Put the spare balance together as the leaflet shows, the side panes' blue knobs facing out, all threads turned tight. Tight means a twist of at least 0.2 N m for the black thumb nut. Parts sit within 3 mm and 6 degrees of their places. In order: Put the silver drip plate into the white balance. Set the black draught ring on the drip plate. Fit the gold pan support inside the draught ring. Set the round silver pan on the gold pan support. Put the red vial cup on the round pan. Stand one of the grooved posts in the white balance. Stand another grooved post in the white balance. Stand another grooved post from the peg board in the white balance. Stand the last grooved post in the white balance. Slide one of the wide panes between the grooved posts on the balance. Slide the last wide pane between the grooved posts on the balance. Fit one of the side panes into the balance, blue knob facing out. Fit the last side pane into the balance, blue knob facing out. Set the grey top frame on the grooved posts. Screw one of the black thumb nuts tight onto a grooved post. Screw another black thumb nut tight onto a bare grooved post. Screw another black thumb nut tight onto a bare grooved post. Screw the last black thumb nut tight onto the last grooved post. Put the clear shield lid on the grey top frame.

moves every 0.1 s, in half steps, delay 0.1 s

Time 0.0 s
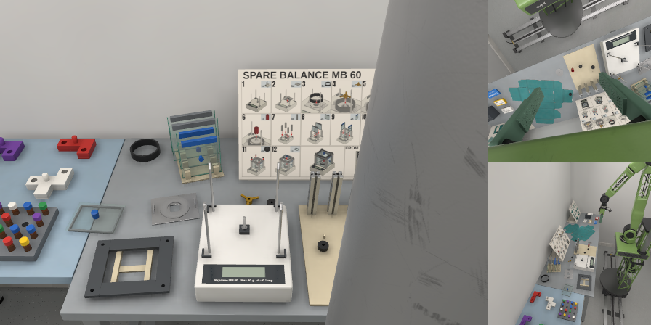C540 R575590375500600500401500514104e564437303

hold
R500502500
R500510500e500510500
R500520500e500522498
R500530500e501532496
R500538500e500538498
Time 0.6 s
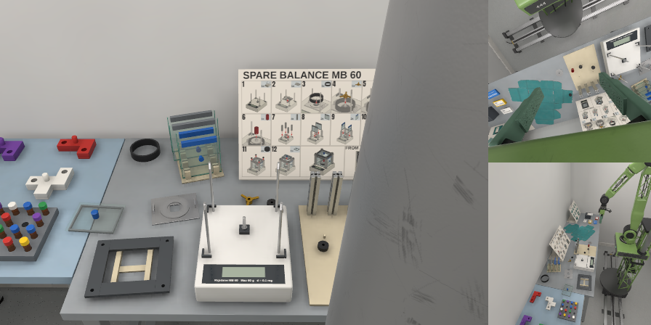C540 R575592375500600499401500514104e564439303

R500546500e501542504
R500554500e502542512
R500548500e501542508
R500542502e500542500
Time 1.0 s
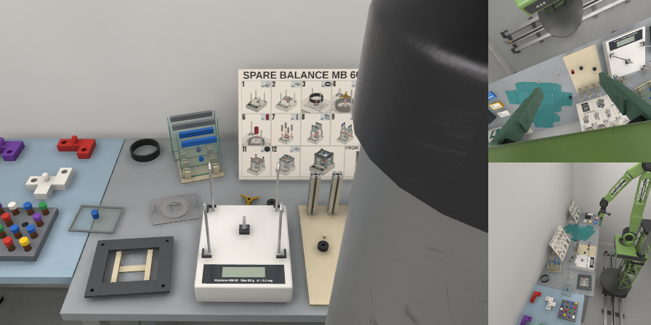C540 R575602375500600499401500514104e564448305

R500540500e499542496
R500546500e500544502
R500542500e500542500
R500538500e499540496
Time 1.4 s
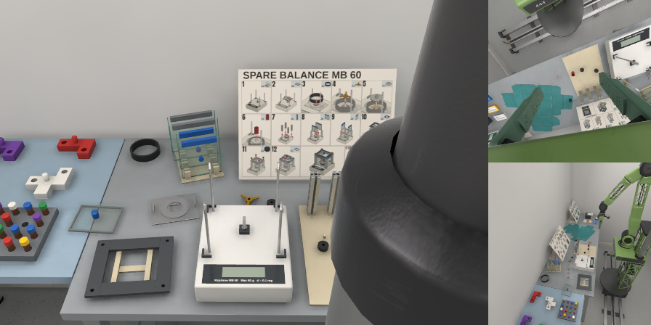C540 R575611375500600500401500514104e564457305

R500540500e500542498
R500544500e500544502
R500542500e500542500
R500542500e500542500
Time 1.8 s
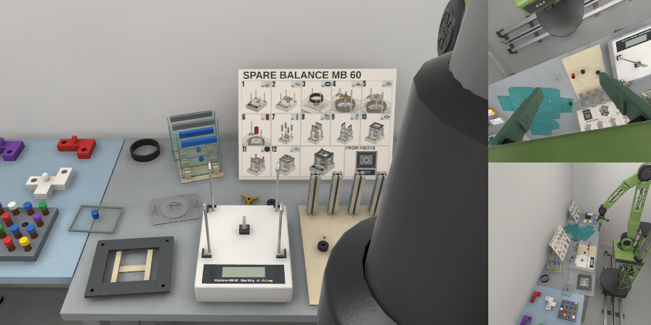C540 R575620375500600499401500514104e564466305

R500544500e500542500
R500542500e500542498
R500540500e499542496
R500542500e500544498
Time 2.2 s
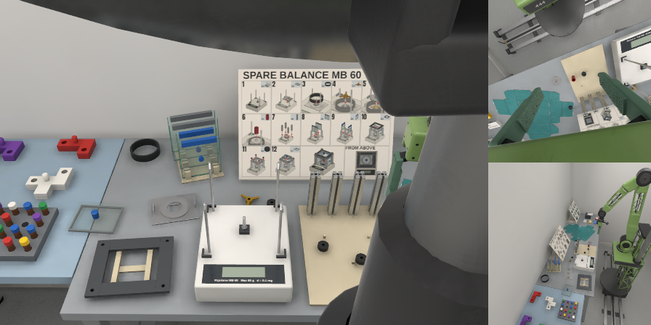C540 R575630375500600500401500514104e564477305

R500544500e500544500
R500544500e500542500
R500544500e500542500
R500542500e500542498
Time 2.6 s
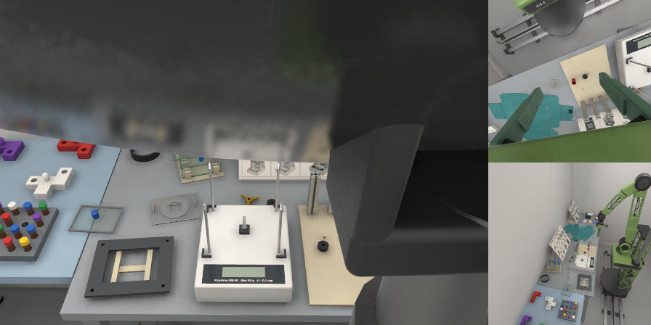C540 R575640375500600500401500514104e564487305

R500540500e499542496
R500534500e499542492
R500528500e498540486
R500518500e497526490
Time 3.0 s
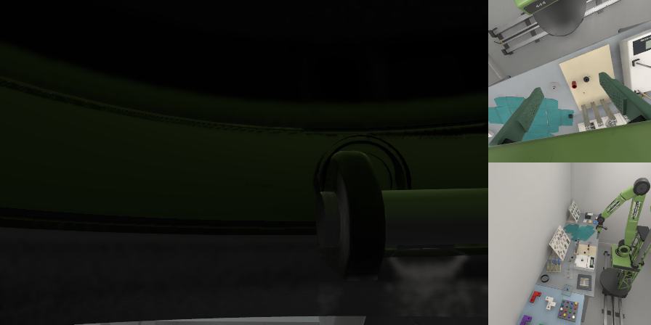C540 R575648375500600499401500514104e564495303

hold
hold
hold
hold
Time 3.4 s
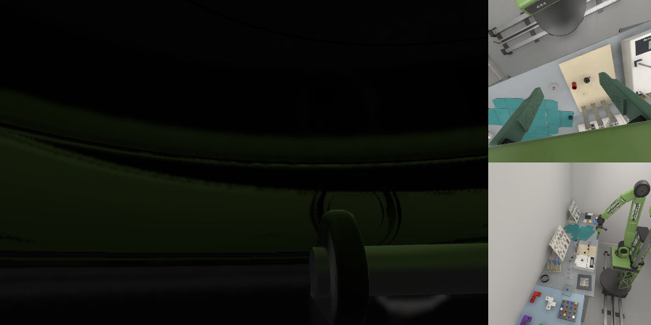C540 R575649375500600500401500514104e564497303

hold
hold
B500505500
B500515501
B500528502
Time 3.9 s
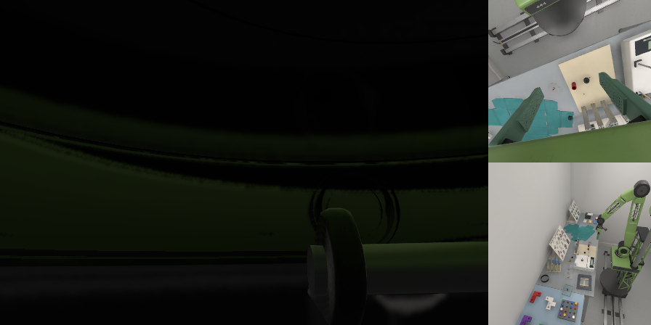C540 R574649375500600500401500514104e563497303

B500539502
B501549502
B501555503
B500560503
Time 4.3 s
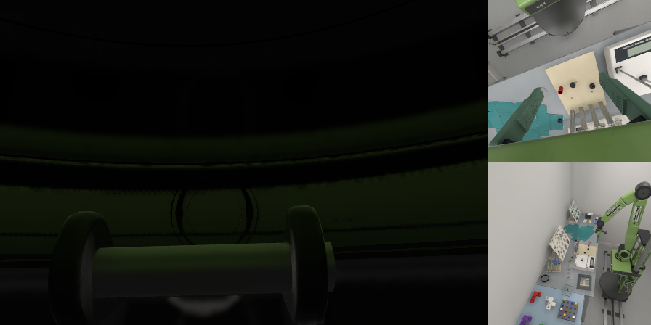C540 R555649376500600500401500513104e548497303

B500562503
B501561503
B501558503
B501552503
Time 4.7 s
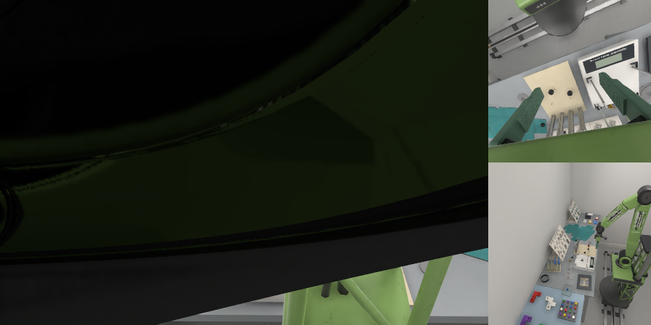C540 R528649376500600500401500512104e521497304

B501545503
B501535502
B501524501
B500513501
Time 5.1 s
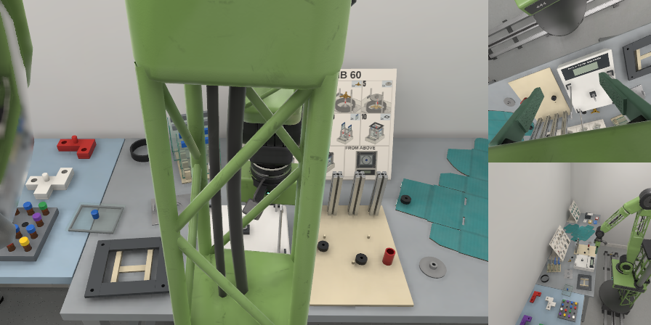C540 R509649377500600500401500512104e501497304

hold
hold
hold
hold
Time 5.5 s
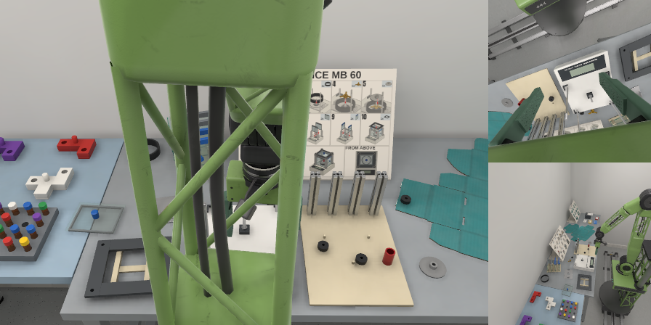C540 R507649377500600500401500511104e498497304

hold
R500498502500500500460
R497492506500500500460
R492486515500498500460
R478488539500496500500
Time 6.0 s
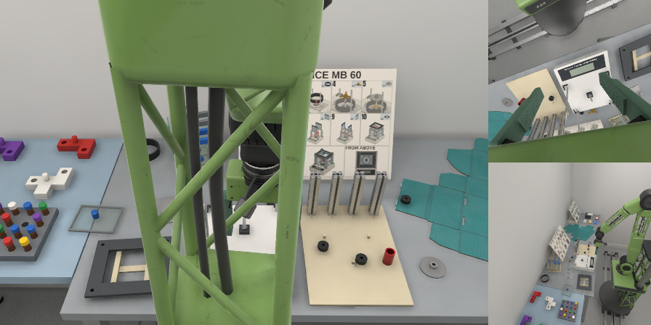C540 R507648377500600500401500511104e498497304

R467494564500494500500
R456496583500494500500
R451494590502494500500
R450494596502494500460
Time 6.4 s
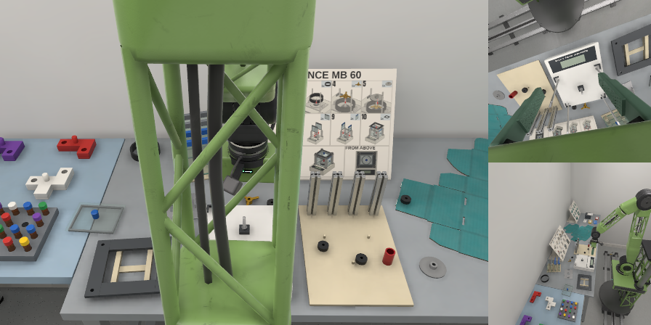C540 R499646392501600499400501507089e497498316

R450496596500494502460
R450496596500494502460
R450496596502492500461
R448496594502492500500
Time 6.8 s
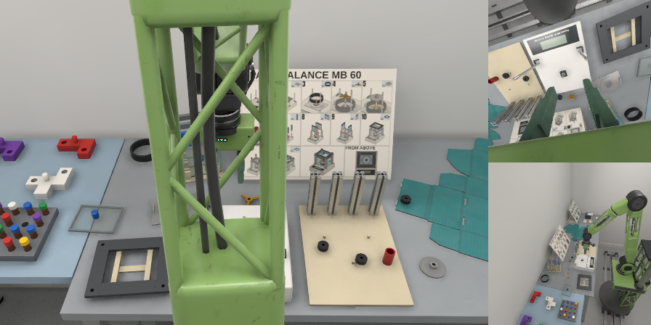C540 R489645409500600499400500503040e495500329

R448496594502494502500
R450498594502494502500
R452504594502492500500
R453524588500492500500
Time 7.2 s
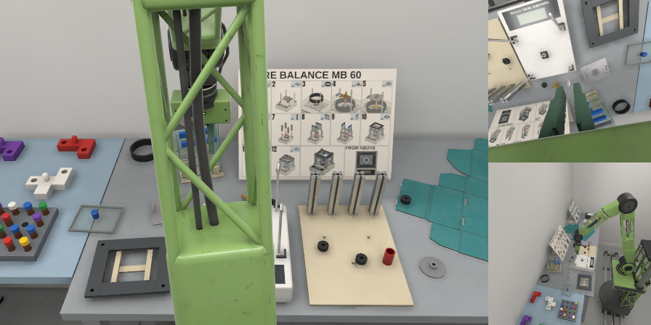C540 R477644432500600500400500497015e489505349

R456546581500492500500
R467570562502490500500
R478588541502490500500
R489600523502492502500
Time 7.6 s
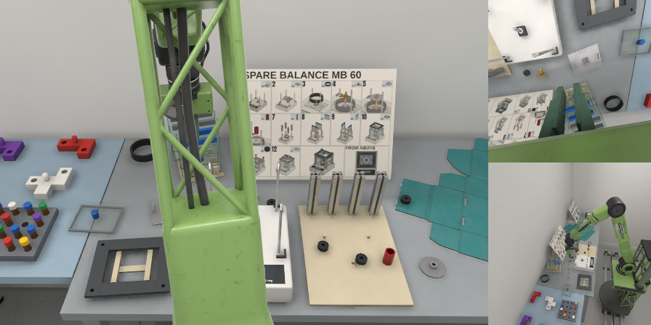C540 R469653446501600499400501491015e484511363

R495606509502494502500
R500606500502494500500
R500606500500494500500
R500598500500494500500
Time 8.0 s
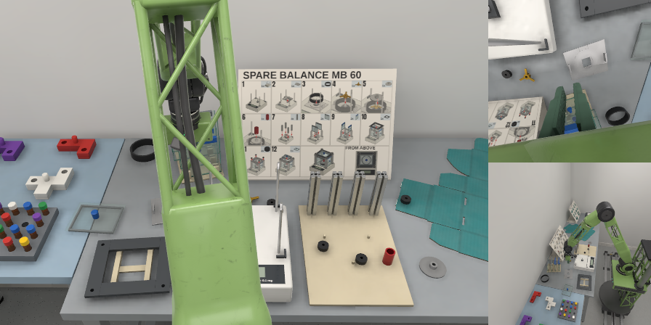C540 R468678449500600500401500486015e480523384

R500586500500494500500
R500560498
R500538500502498500500
R500516498502498500500
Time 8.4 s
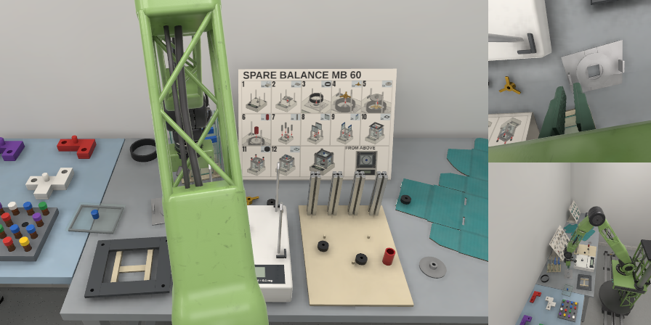C540 R468694449500600500402500482015e478530395

hold
hold
hold
hold
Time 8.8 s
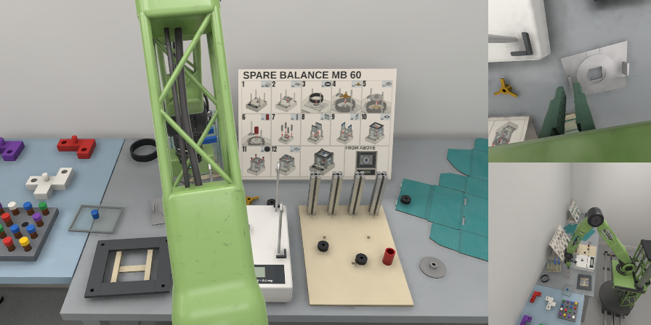C540 R468696449500600500402500482015e478530395

R500508502
R498518502
R498534500
R498542500
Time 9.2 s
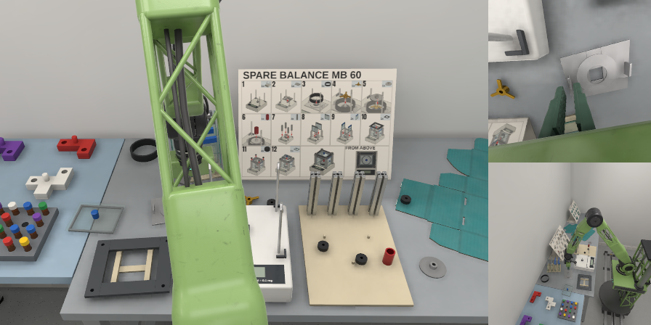C540 R467698449500600500402500482015e477532397

R498536502
R498524500
hold
R500504500
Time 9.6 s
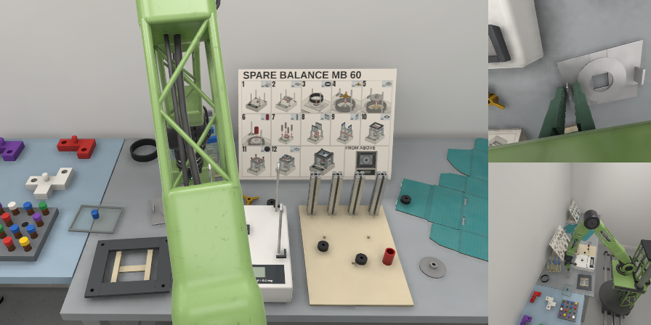C540 R467705449500600500402500482015e476536402

hold
R500500500500500500485
hold
hold
